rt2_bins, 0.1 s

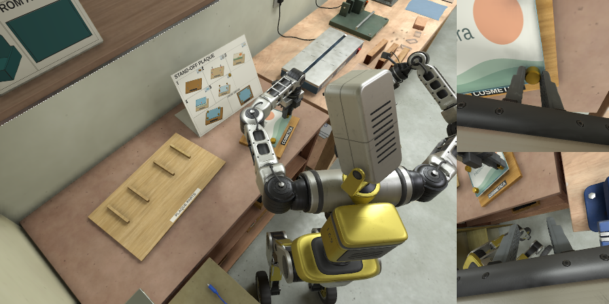R 501 -229 209, 10 58 -81, 68 -64 -37, 43. L 553 61 60, 0 0 -100, 56 -83 0, 24. Base. Camera -334 401 1030, 58 -5 -81, -8 -100 0

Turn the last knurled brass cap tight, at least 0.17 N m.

0 128 128 128 128 128 128 155 128 128 128 128 128 85 206 128 128 128
